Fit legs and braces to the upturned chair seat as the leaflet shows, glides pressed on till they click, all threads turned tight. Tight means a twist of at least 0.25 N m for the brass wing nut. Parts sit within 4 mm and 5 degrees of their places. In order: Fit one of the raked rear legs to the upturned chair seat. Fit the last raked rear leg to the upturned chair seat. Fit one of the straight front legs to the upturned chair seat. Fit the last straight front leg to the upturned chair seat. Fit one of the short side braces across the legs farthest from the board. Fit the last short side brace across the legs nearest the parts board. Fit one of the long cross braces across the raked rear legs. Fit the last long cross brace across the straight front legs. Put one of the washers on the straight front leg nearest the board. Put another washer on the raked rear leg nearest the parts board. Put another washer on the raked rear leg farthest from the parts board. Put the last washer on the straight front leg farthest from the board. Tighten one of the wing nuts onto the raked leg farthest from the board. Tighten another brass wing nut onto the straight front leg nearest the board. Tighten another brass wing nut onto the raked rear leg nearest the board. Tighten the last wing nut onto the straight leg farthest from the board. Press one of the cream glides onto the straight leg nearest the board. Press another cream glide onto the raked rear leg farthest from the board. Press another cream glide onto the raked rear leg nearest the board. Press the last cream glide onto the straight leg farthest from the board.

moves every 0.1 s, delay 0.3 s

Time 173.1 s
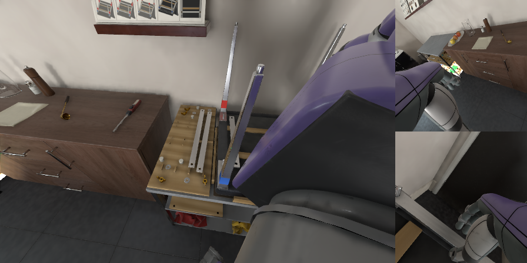C545 R622602341498600493600502494034t515522625i523571625m506571626r490540566e585490311 L371485207500600500576500435096t515512623i521394624m504394625r487393622e429481148 E450545

R458506514490474507500
R459506514490475506500
R460505515490475505500
R461504515491475503500
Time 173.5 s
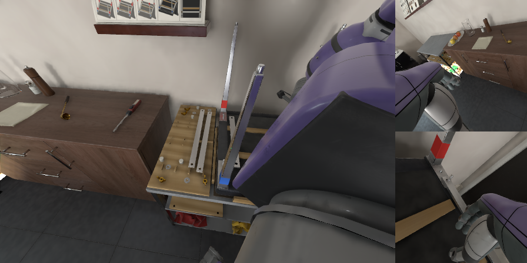C545 R603601346493598480594513531034t515522625i523571625m506571626r490540566e582486310 L371485207500600500576500435096t515512623i521394624m504394625r487393622e429481148 E450545

R460503515491474502500
R460503515492474501500
R459501517494473500500
R458500518496472500500
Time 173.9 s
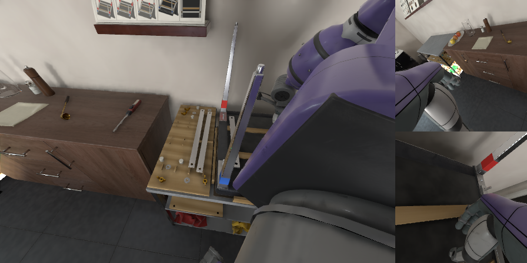C545 R586603352498593464576525560034t515522625i523571625m506571626r490540566e581489313 L371485207500600500576500435096t515512623i521394624m504394625r487393622e429481148 E450545

R458499517498471500500
R456498518500471501500
R454498518502470501500
R454497519505470503500
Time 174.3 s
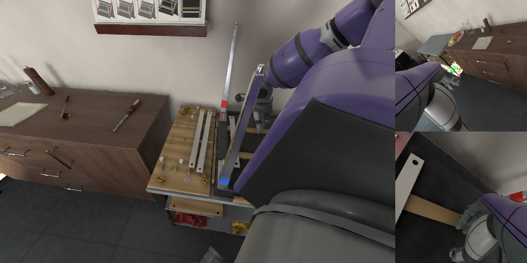C545 R569603359514590459547531583034t515522625i523571625m506571626r490540566e580494318 L371485207500600500576500435096t515512623i521394624m504394625r487393622e429481148 E450545

R453497520507470506500
R451497522508471509500
R449498523509472510500
R445501525509474512500
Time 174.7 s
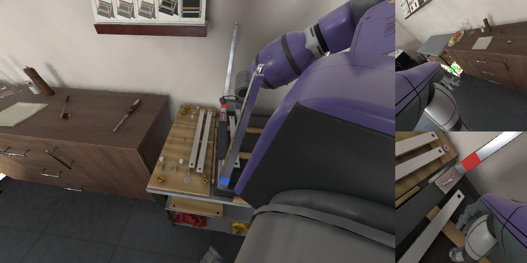C545 R551602367528592472506527596034t515522625i523571625m506571626r490540566e579499322 L371485207500600500576500435096t515512623i521394624m504394625r487393622e429481148 E450545

R442506526509477514500
R445512525507483514500
R452517523506491511500
R461522519504496508500e497591499
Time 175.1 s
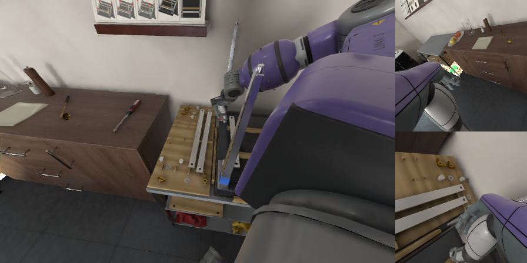C545 R528602378521598494465513593034t515522625i523571625m506571626r490540566e580508325 L371485207500600500576500435096t515512623i521394624m504394625r487393622e429481148 E450545

R472527513502499505500e487573497
R479525508e484548498
R491517503e491523499
hold
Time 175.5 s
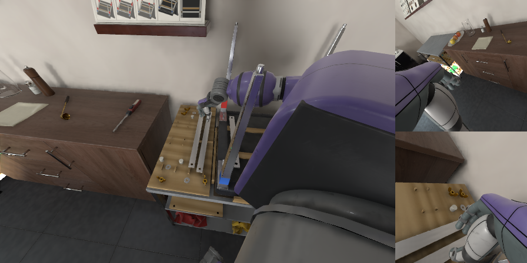C545 R509610387507600503452501588034t515522625i523571625m506571626r490540566e581540327 L371485207500600500576500435096t515512623i521394624m504394625r487393622e428481148 E450545

R500501499
hold
R503499500499498500500
R509495500497494499500
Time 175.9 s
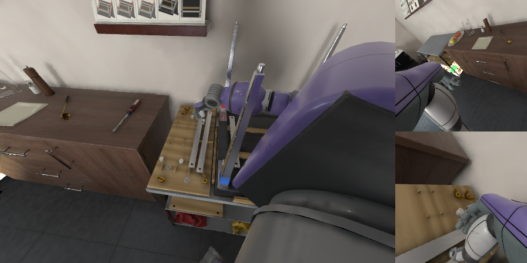C545 R505615389507600503452500588034t515522625i523571625m506571626r490540566e577552326 L371485207500600500576500435096t515512623i521394624m504394625r487393622e429481148 E450545

R516491498494489498500
R522491493489485496500
R526491487487482495500
R528489481486480494500
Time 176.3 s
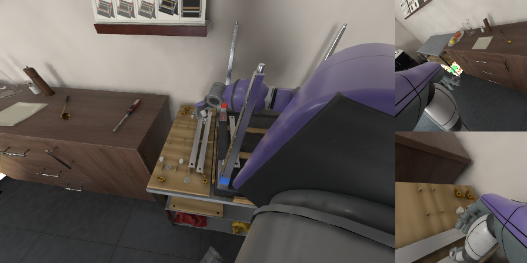C545 R508613388508600501447503585034t515522625i523571625m506571626r490540566e578549326 L371485207500600500576500435096t515512623i521394624m504394625r487393622e429481148 E450545

R528486475488479494500
R528483469491477495500
R529480465494476497500
R530480463498478500500
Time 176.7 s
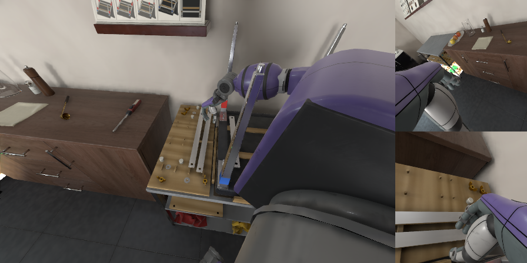C545 R519609382517598486428522566034t515522625i523571625m506571626r490540566e582534327 L371485207500600500576500435096t515512623i521394624m504394625r487393622e429481148 E450545

R530482464502479504500
R527486467505481507500
R524491469506483510500
R520497473506486512500
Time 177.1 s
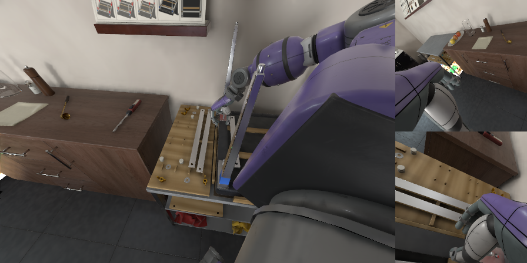C545 R531601367524596489411526538034t515522625i523571625m506571626r490540566e583509323 L371485207500600500576500435096t515512623i521394624m504394625r487393622e429481148 E450545

R517504479505489512500
R513514486504492510500
R508518492503496507500
R503513496502498504500
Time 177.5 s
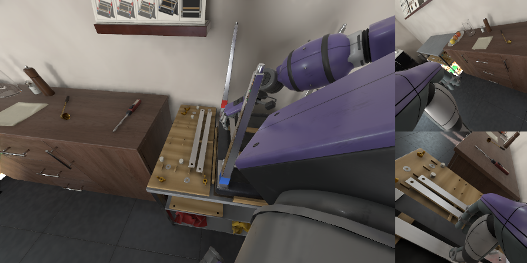C545 R540598356510599503402509518034t515522625i523571625m506571626r490540566e594503309 L371485207500600500576500435096t515512623i521394624m504394625r487393622e429481148 E450545

hold
R500500499500500500500
R500499500
hold
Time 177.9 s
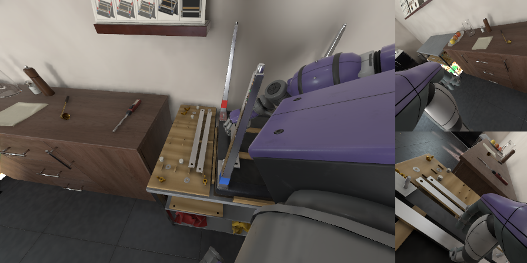C545 R543604353501600507401500513034t515522625i523571625m506571626r490540566e601510303 L371485207500600500576500435096t515512623i521394624m504394625r487393622e429481148 E450545

hold
R500505501
R500511502
R500514502
R500514501
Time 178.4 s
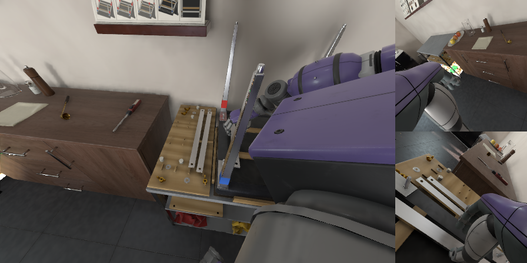C545 R543603353501600507401500513034t515522625i523571625m506571626r490540566e601510303 L371485207500600500576500435096t515512623i521394624m504394625r487393622e429481148 E450545

R500512500
R500509499
R500505499
R500502500
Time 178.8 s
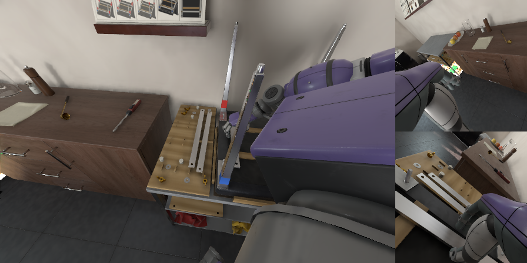C545 R543608354501600507401500513034t515522625i523571625m506571626r490540566e601513305 L371485207500600500576500435096t515512623i521394624m504394625r487393622e429481148 E450545

hold
hold
Rt500505500i500496500m500495500
Rt500506500
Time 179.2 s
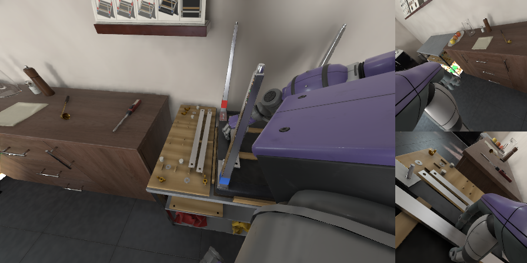C545 R543611353501600507401500513034t515522625i523571625m506571626r490540566e600515306 L371485207500600500576500435096t515512623i521394624m504394625r487393622e429481148 E450545

Rt500506500i500496500m500494500
Rt500505500i500496500m500494500
Rt500500499i500496500m500499499
Ri500495500
Rt501510498i500498499m500495498
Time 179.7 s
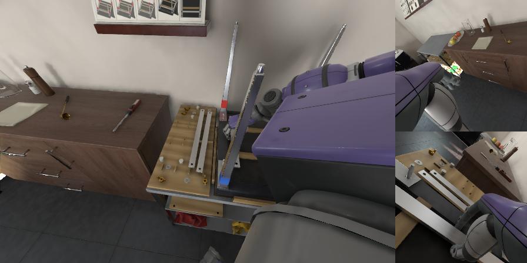C545 R543611353501600507401500513024t515527625i523567625m506566626r490540566e600515306 L371485207500600500576500435096t515512623i521394624m504394625r487393622e429481148 E450545

Rt502520495i499495498m500490497r500500497
Rt503527491i498491496m500487495
Ri498489497r500500497
Rt502524492i499489497r500500497
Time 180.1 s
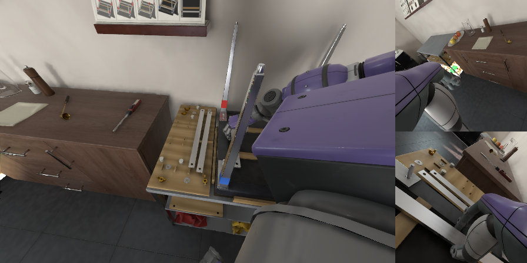C545 R543611353501600507401500513022t515527624i524565625m506564625r490540565e600514306 L371485207500600500576500435096t515512623i521394624m504394625r487393622e429481148 E450545

Rm499486495
Rr500500497
hold
Rr500501497
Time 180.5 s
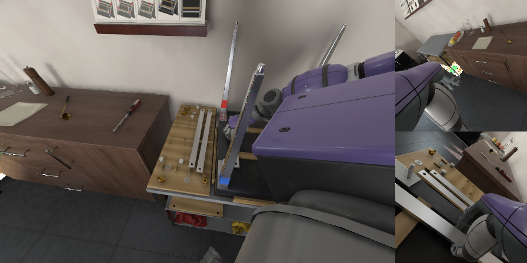C545 R543611353501600507401500513020t515529624i524565625m507564625r490540561e600515306 L371485207500600500576500435096t515512623i521394624m504394625r487393622e429481148 E450545

R500498500
R500492500
R500486502r500501499
R502483508499499500500
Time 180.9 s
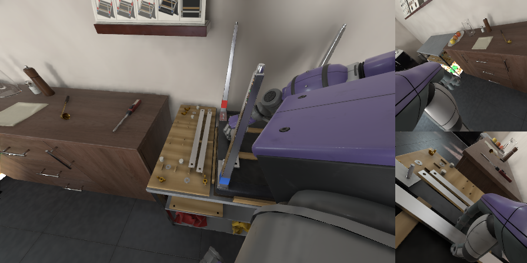C545 R543611353501600507401500513020t515529624i524565625m506564626r490541558e600515306 L371485207500600500576500435096t515512623i521394624m504394625r487393622e429481148 E450545

R502480513498497499500
R500477516496495497500
R496475514495493495500
R490475508495493495500
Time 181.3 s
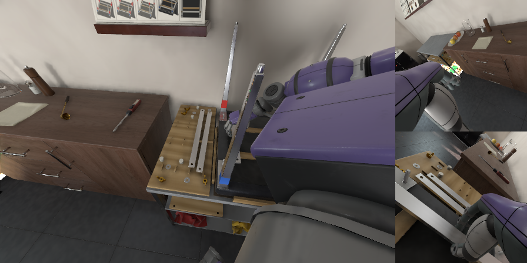C545 R543605355501600506401500512020t516529624i524565625m506564626r490542556e601513305 L371485207500600500576500435096t515512623i521394624m504394625r487393622e429481148 E450545

R485477501496495497500
R482481495499499499500
R481487490502503501500
R482496488504507503500
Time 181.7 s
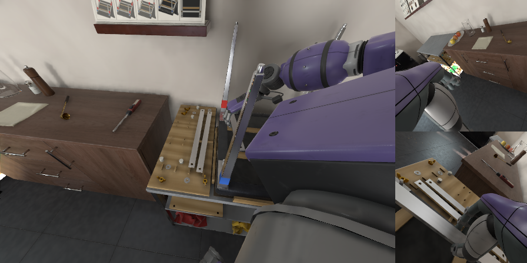C545 R541595360507600500400507502020t515529624i524565625m506564626r490542556e598511308 L371485207500600500576500435096t515512623i521394624m504394625r487393622e429481148 E450545

R485505488504508505500
R490514490504507505500
R494519493504506503500
R497519496
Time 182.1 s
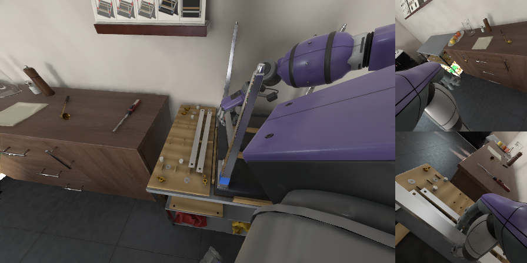C545 R533592356505600503400505508020t516529624i524565625m506564626r490542556e598508307 L371485207500600500576500435096t515512623i521394624m504394625r487393622e429481148 E450545

R499515498m499486493r500501499
R500507500
hold
hold
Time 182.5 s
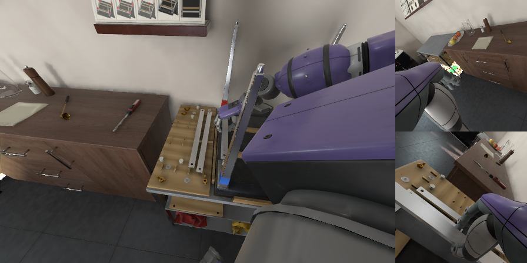C545 R531599354502600506401501515020t516529624i524565625m506564626r490542556e598508307 L371485207500600500576500435096t515512623i521394624m504394625r487393622e429481148 E450545

hold
R500500500
R499502501500499501500
R499504501500498501500
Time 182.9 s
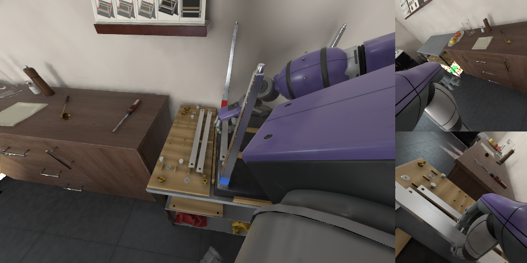C545 R531600354501600507401501515020t516529624i524564625m506564625r490543556e597509308 L371485207500600500576500435096t515512623i521394624m504394625r487393622e429481148 E450545

R500504501500498501500
R500504500500498500500
R500503500
R500503501
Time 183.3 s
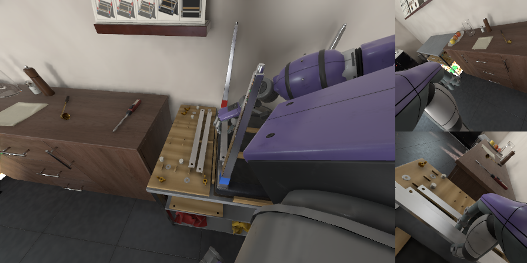C545 R530602354500600507401500513020t516529624i524564625m506564625r490543556e598510308 L371485207500600500576500435096t515512623i521394624m504394625r487393622e429481148 E450545

R500502502t500524492
hold
R501500500
R501501499
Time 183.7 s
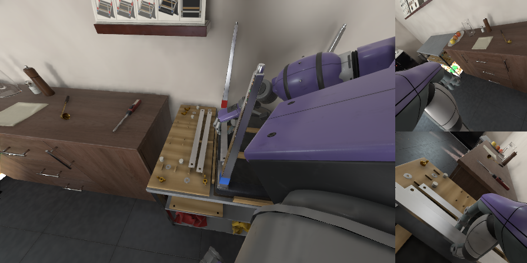C545 R530603354500600507401500512020t516529624i524564625m506564625r490543556e597512309 L371485207500600500576500435096t515512623i521394624m504394625r487393622e429481148 E450545

R500501498
hold
R499500500
hold
R500501501
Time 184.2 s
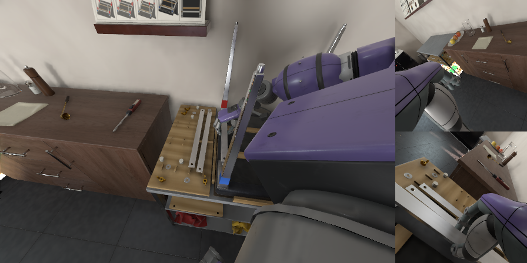C545 R531603354500600507401500512020t515529624i524564625m506564625r490543556e597512309 L371485207500600500576500435096t515512623i521394624m504394625r487393622e429481148 E450545

R500502501
R500504500
R500505500
R500505500
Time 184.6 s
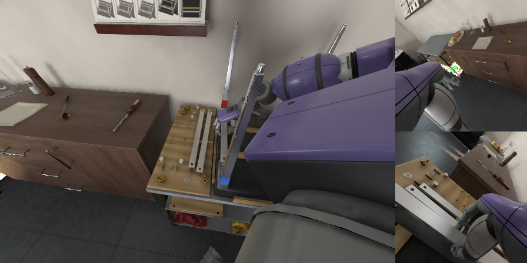C545 R530604354500600507401500512020t515529624i524564625m506564625r490543556e597512309 L371485207500600500576500435096t515512623i521394624m504394625r487393622e429481148 E450545

R500505500
R500506500
R500506500
R500505500
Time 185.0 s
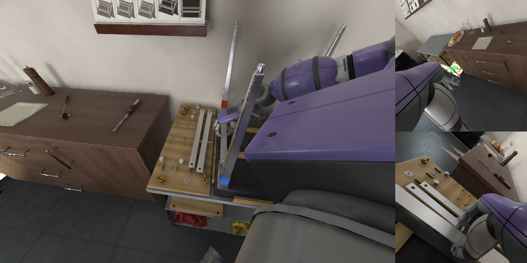C545 R530606354500600506401500512020t515529624i524564625m506564625r490543556e597513310 L371485207500600500576500435096t515512623i521394624m504394625r487393622e429481148 E450545

R500505500
R500505500
R500505500
R500504500
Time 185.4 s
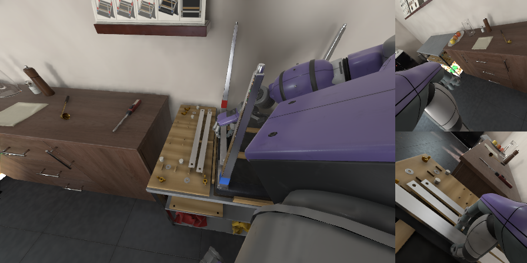C545 R530608354500600507401500512020t515529624i524564625m506564625r490543556e597515311 L371485207500600500576500435096t515512623i521394624m504394625r487393622e429481148 E450545

R500504500
R500503500
R500503500
hold
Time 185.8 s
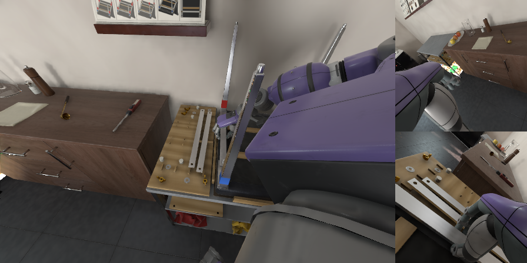C545 R530610354500600506401500512020t515529624i524564625m506564625r490543556e596516312 L371485207500600500576500435096t515512623i521394624m504394625r487393622e429481148 E450545

R500500500
hold
hold
hold
hold
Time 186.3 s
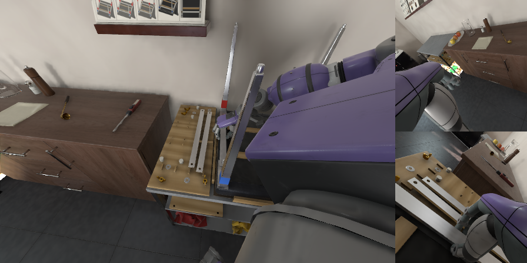C545 R530611354501600507401500512020t515529624i524564625m506564625r490543556e596516312 L371485207500600500576500435096t515512623i521394624m504394625r487393622e429481148 E450545

hold
Rt500517495i499493498m500490496
Rt500505499i500498500m500497499
Rt500499500i500501500m500501500
Rt500499500i500501500m500501500
Rt500499500i500502500m500502500
Rt500498500i500503500m500502500
Rt500496500i500505500m500504500
Ri500505500
Rt500498500i500502500r500498504
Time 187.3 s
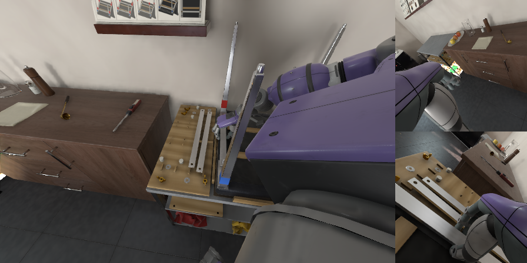C545 R530611354500600507401500512025t515526625i524566625m506566625r490543556e596516312 L371485207500600500576500435096t515512623i521394624m504394625r487393622e429481148 E450545

Rm500501500r500499505
Rt500501500r500499505
Rr500499506
R499497501
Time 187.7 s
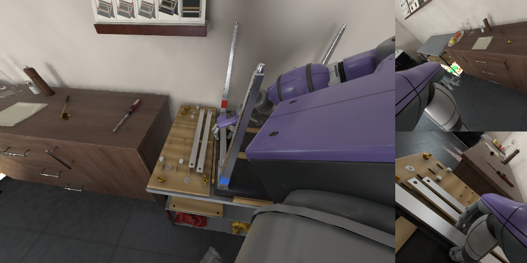C545 R530611354500600507401500512033t515522625i524571625m506570625r490542558e596516312 L371485207500600500576500435096t515512623i521394624m504394625r487393622e429481148 E450545

R497486502r500499504
R491478505
R477483516503500497500
R465494527505501496500
